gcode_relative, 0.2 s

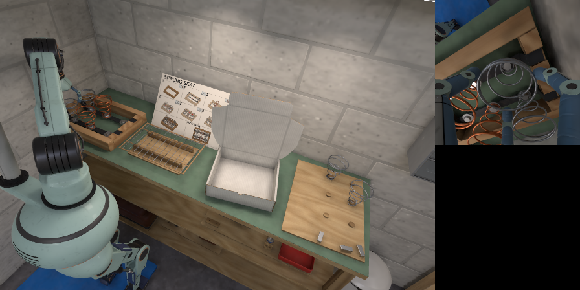R 383 499 908, 1 -1 -100, 85 52 0, 89, tips 0 -54 147, 45 26 147, -45 26 146. Base. Camera -357 -649 1715, 69 26 -67, 42 -91 7

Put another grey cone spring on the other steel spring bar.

G91 G1 X-1.0 Y0.3 Z0.3 A0.0 B0.0 C0.0 S98.0
M100 (thumb) 0.0 -5.3 0.0
M100 (index) 4.3 2.2 0.0
M100 (middle) -4.5 1.6 0.0
